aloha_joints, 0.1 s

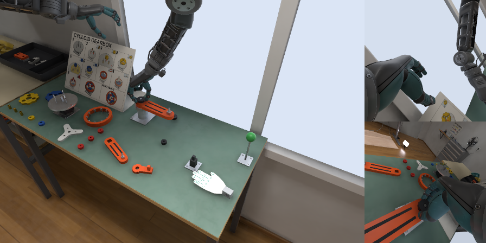R joints 44 16 -115 56 -58 37 67, 287 -63 909, 0 -1 -100, -62 79 -1, 32, tips 15 24 124, 24 70 125, 7 72 125, -10 40 65. L joints -32 40 -29 123 -40 -10 56, 327 98 1172, 45 -31 -84, -69 47 -55, 65, tips 15 -7 125, 21 -86 126, 4 -87 125, -12 -88 122. Torso joints 753. Base. Camera -359 -709 1555, 63 42 -66, 55 -83 0
[-0.551, 0.691, -0.505, 2.153, -0.704, -0.172, 0.980, 0.67, 0.015, -0.007, 0.125, 0.021, -0.086, 0.126, 0.004, -0.087, 0.125, -0.012, -0.088, 0.122, 0.771, 0.282, -2.015, 0.985, -1.017, 0.651, 1.178, 0.33, 0.015, 0.024, 0.124, 0.024, 0.070, 0.125, 0.007, 0.072, 0.125, -0.010, 0.040, 0.065, 0.753, 0.000, 0.000, 0.000]

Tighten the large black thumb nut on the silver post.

[-0.550, 0.692, -0.505, 2.153, -0.703, -0.172, 0.979, 0.67, 0.015, -0.007, 0.125, 0.021, -0.086, 0.125, 0.004, -0.087, 0.125, -0.013, -0.088, 0.122, 0.751, 0.397, -2.025, 1.149, -0.978, 0.307, 1.474, 0.16, 0.017, 0.039, 0.120, 0.023, 0.062, 0.123, 0.005, 0.063, 0.123, -0.010, 0.040, 0.062, 0.753, 0.000, 0.000, 0.000]
